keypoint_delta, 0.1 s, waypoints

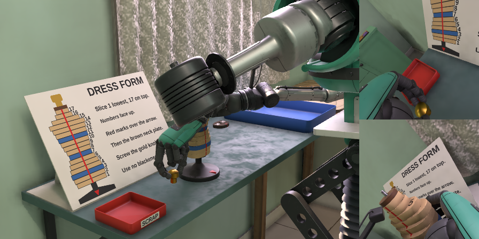R 44 307 1178, -60 17 -78, -79 0 61, 51, tips 16 14 124, 21 80 125, 4 81 125, -12 80 122, -27 78 109. L -25 414 1015, 0 100 1, 86 0 51, 19, tips 15 -29 124, 24 -63 125, 6 -65 125, -10 -40 60, -21 -40 54. Camera 496, -1 27 96, 100 2 0

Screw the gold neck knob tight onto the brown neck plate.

R501501500488499509511499492t500520497i499488499m500492499r500497500l500499500 L516454517487499492512499507t502480494i498510497m499509497r500499498l500499498
